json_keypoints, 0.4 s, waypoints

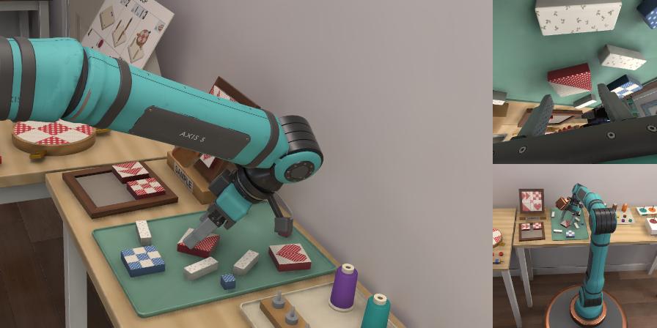R 439 289 40, -56 23 -80, -38 -93 0, 69. Camera 366 -694 635, 13 90 -43, 99 -10 9
{"arm": {"points": [506.6, 261.7, 135.9, 456.1, 330.2, 40.3, 422.4, 247.8, 40.5]}}

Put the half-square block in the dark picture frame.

{"arm": {"points": [506.6, 261.8, 123.9, 456.2, 330.3, 28.3, 422.5, 247.9, 28.5]}}
